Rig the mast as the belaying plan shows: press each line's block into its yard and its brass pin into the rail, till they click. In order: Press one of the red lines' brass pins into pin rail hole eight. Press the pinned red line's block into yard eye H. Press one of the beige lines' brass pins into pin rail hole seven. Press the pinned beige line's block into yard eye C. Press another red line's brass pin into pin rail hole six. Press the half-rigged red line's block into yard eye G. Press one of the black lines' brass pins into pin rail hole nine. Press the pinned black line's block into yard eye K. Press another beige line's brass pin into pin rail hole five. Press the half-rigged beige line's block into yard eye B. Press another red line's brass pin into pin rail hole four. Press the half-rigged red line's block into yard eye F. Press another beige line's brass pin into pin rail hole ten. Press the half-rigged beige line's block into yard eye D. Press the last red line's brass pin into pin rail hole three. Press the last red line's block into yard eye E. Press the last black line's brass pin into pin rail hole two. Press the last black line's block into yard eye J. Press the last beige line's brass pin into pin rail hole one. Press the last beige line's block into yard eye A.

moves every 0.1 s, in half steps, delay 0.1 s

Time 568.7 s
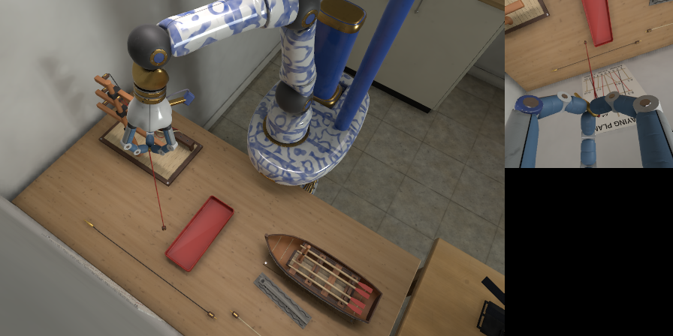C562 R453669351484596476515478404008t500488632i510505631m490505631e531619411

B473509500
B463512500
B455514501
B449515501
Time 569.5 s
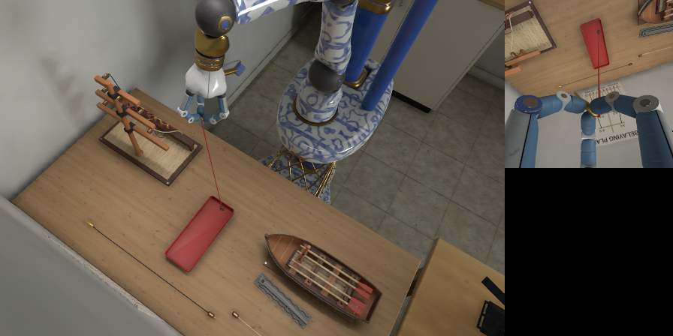C562 R484669377484596475515478404008t500487632i510505631m490505631e562619436

B452515500
Ri493499495 B459513500
B467510500
B477507500
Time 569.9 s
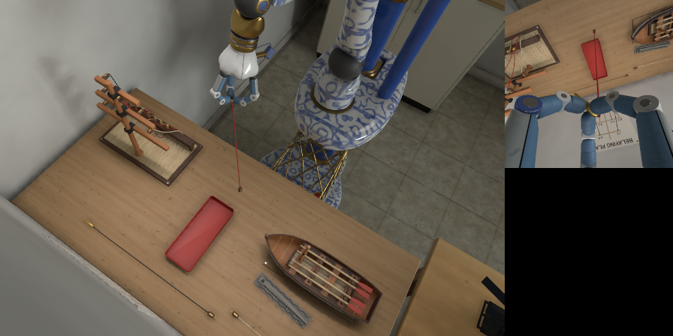C562 R499669389484596475515478404008t500487632i510505631m490505631e576619448

B488504500
hold
hold
hold
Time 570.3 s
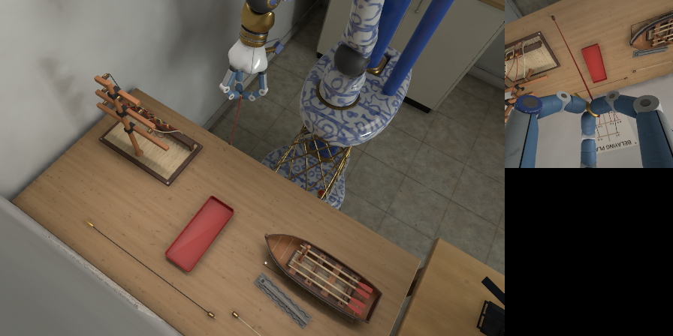C562 R501669390484596475515478404008t500487632i510505631m490505631e579619450

hold
hold
hold
hold
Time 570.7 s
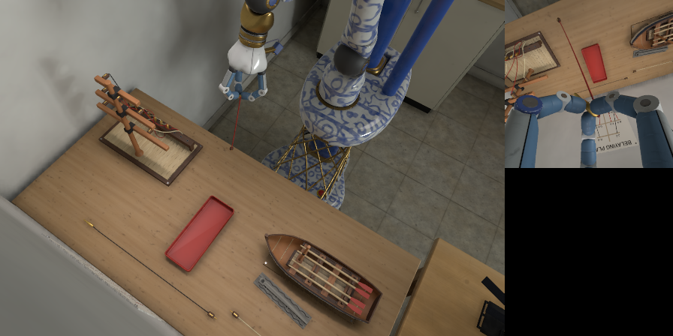C562 R501669390484596475515478404008t500487632i510505631m490505631e579619450

Ri493500496
hold
Rt500501500m507498496
R506500496
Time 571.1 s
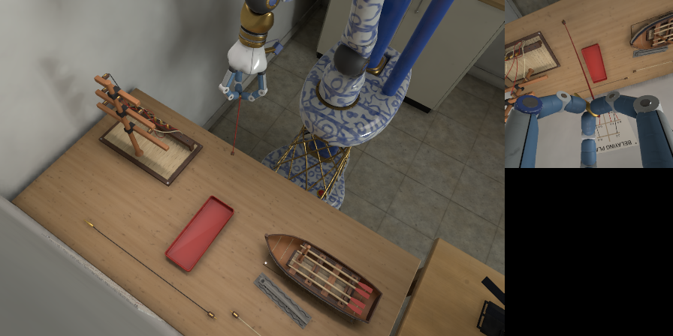C562 R501669390484596475515478404008t500487632i510505631m490505631e579619450

R517500491
R537500480
R556498470
R573498459
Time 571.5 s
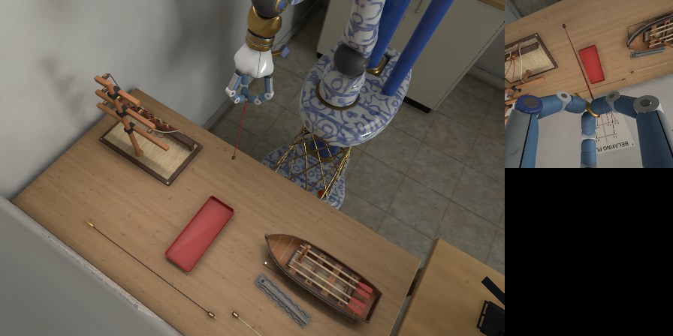C562 R508669386484596475515478404008t500487633i510505631m490506631e582618452

R585498450
R593500446
R597500445
R597500447
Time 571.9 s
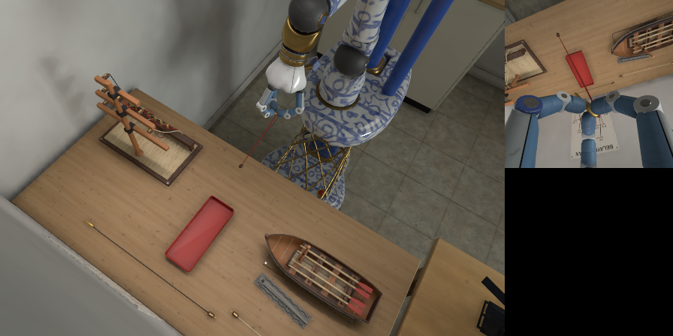C562 R527669376483596475515478404008t500487633i510505631m490506631e587618455

R597500445t500501499
R596500443500502498500
R593498446
R595498446
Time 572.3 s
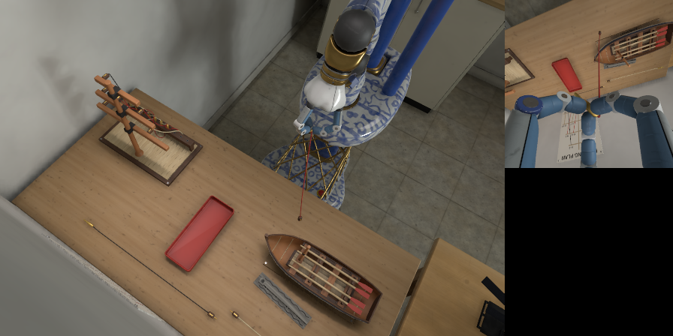C562 R547669364483596476514478403008t500488632i510505631m490505631e589618454

R595500448m507498495
R595502448
R593502446
R585508450i493499496
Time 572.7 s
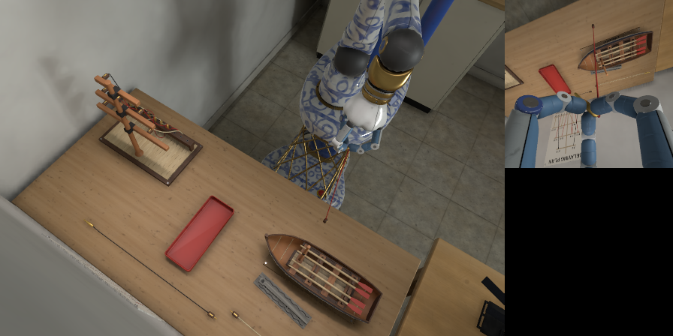C562 R567669353483596476514478403007t500488632i510505631m490505631e589618448

R569520459
R548538473
R529554484
R514566493
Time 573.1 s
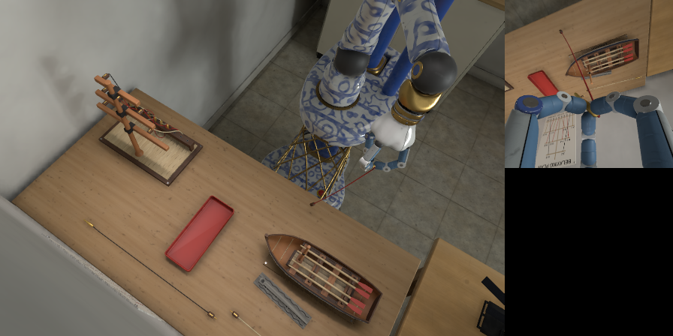C562 R579677346483596476514478404007t500488632i510505631m490505631e589619443

R504572498
R492566505
R479554513
R464534524
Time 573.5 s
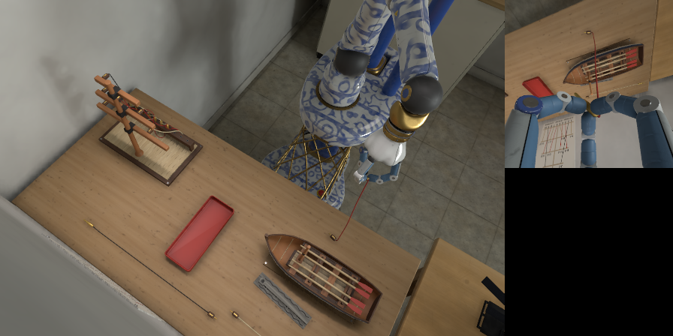C562 R578690346484596476514478404007t500488632i510505631m490505631e589619442

R450514533
R439498542
R431488547
R429486549
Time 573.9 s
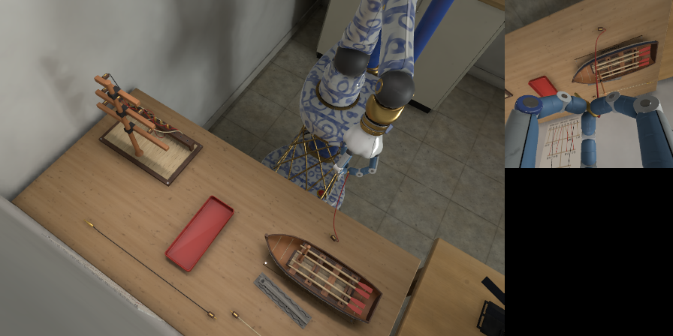C562 R565692355484596475515477404007t500488632i510505631m490505631e589618450

R425488549
R427490547
R437494542
R450496531
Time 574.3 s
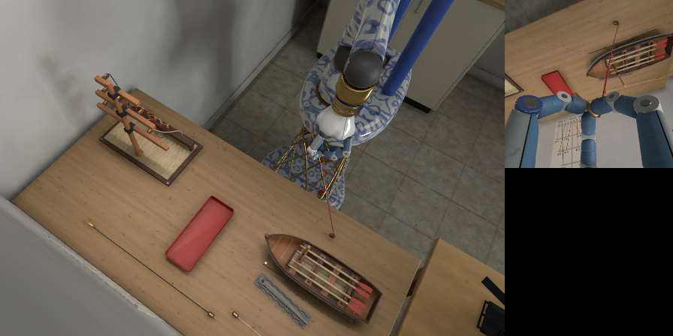C562 R550690365484596475514477404007t500488632i510505631m490505631e590617456

R465498522
R479498513
hold
hold
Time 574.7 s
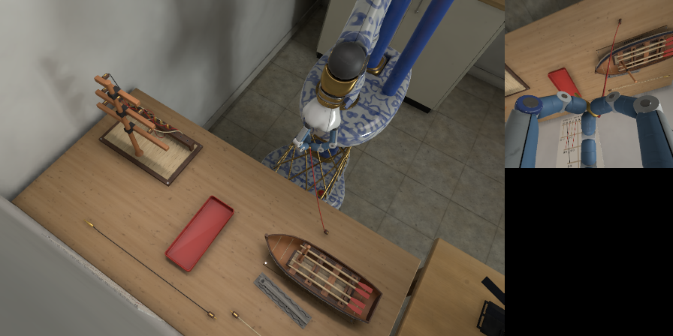C562 R545689368484596475514478404007t500488632i510505631m490505631e589617457

hold
R500500500
hold
R498500502
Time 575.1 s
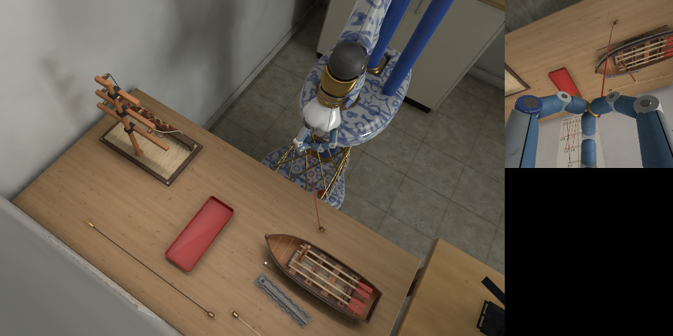C562 R545689368484596475514478404007t500488632i510505631m490505631e589617457

R490500507
R479500513
R462500525
R444500536
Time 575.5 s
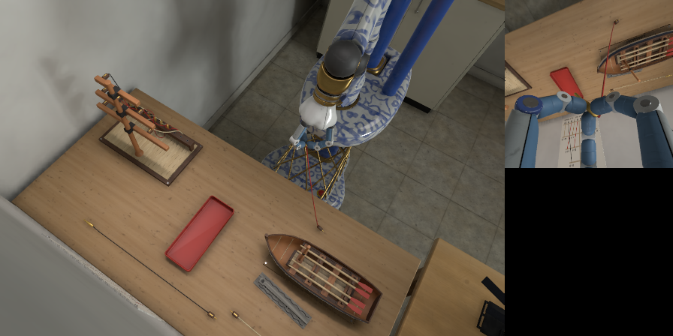C562 R542689370484596476514478404007t500488632i510505631m490505631e589617457

R431498547
R421498551
R417500554
R416502556500502502500
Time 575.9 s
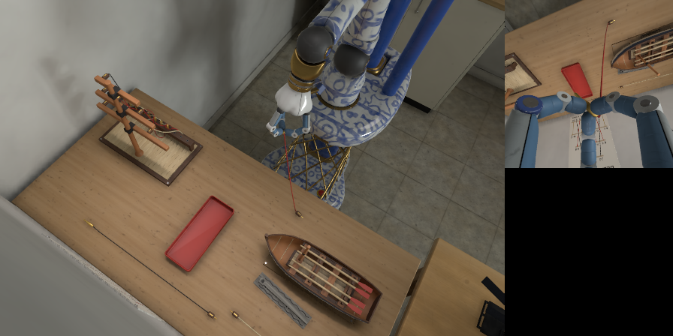C562 R525689381484596475514477404007t500488632i510505631m490505631e588617458

R418504556498504502500
R419508553494506502500
R417516554492508503500
R419520553490512503500
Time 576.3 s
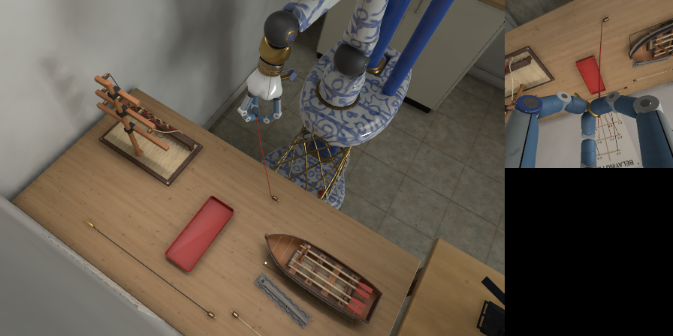C562 R508691393483595472511474404007t500488632i510505631m490505631e584618456

R421524553486514503500
R423526553486514503500
R423532553486516503500
R423536549484516503500
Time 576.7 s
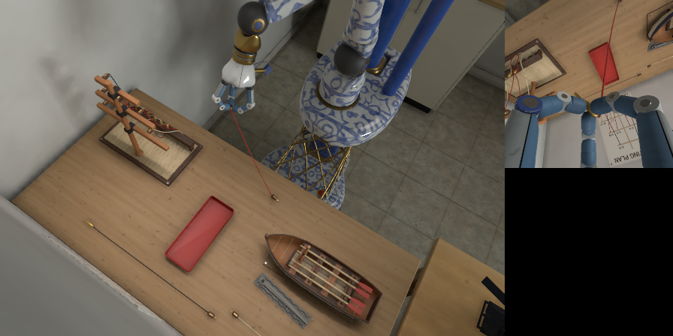C562 R491697404478591465501465406007t500488632i510505631m490505631e578619453

R427540547484516503500
R429542549484516503500
R431546549484516503500
R431548547482516503500m508498495
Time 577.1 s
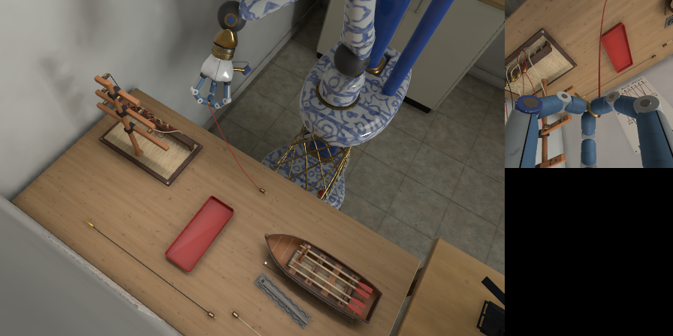C562 R476706413473587458492454411007t500488632i510506631m490505631e568621450

R433554543482518503500
R437556540482518503500
R442564538480520503500
R446570534478522503500
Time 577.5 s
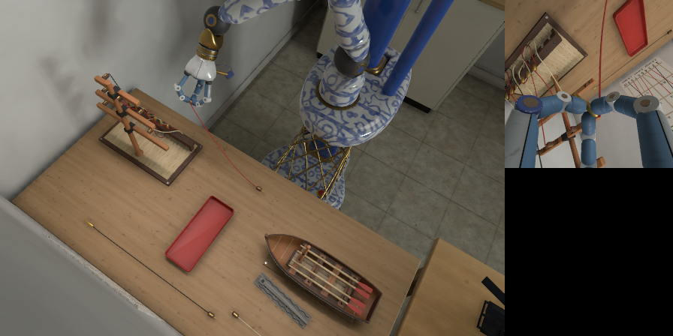C562 R462718422466580451481443420007t500488632i510505631m490505631e554627449

R454578529476526504500
R458586525472530504500
R463594520468532504500
R467596518466532504500e425558517
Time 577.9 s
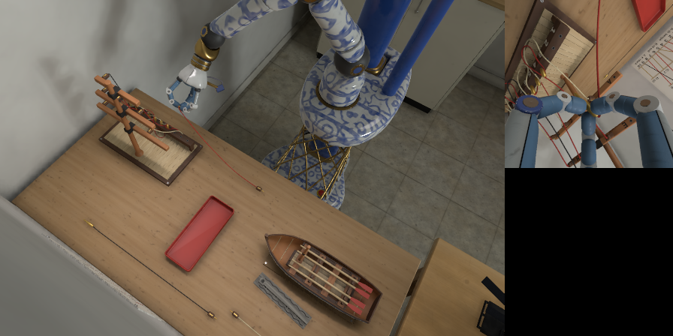C562 R453736428454569444468428438007t500488632i510505631m490505631e539635453

R471590512470528504500
R472580504476524506500
R478564495482516503500
R485546489490508501500
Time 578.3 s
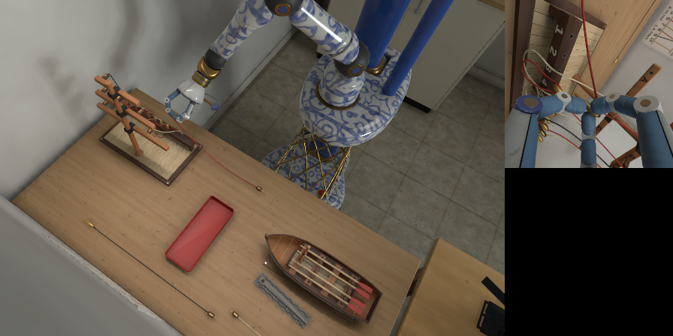C562 R447753429442558442461418457007t500488632i510505631m490505631e526648454

R491528487
R495516490
R498506494
hold
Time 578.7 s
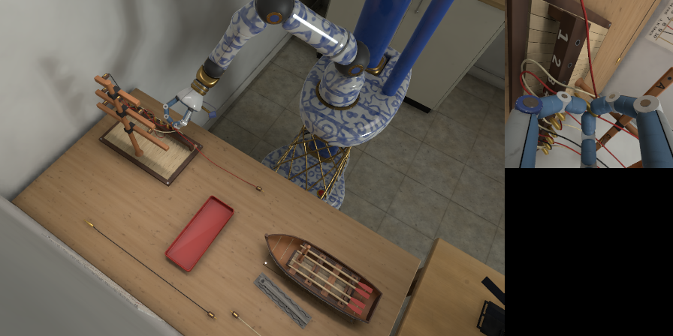C562 R445757428442557442460418459007t500488632i510505631m490505631e523652453

hold
hold
R506502498498502502500t500501500i491498494m510496493
R512506495t500502499i490497493m511496492
R512510493
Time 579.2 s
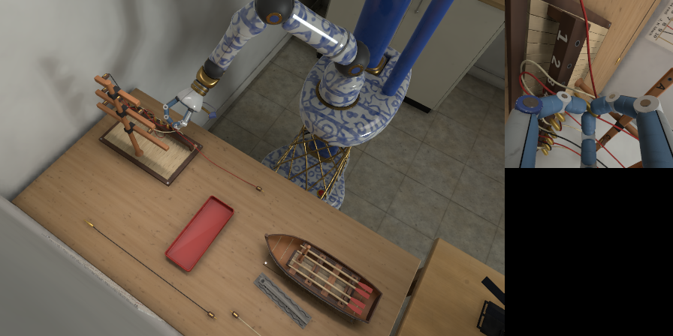C562 R446757427441556442461417460007t500488632i510505631m490505631e523652453

R508514495m510497492
R504516498
R502516500
R496510502t500501500
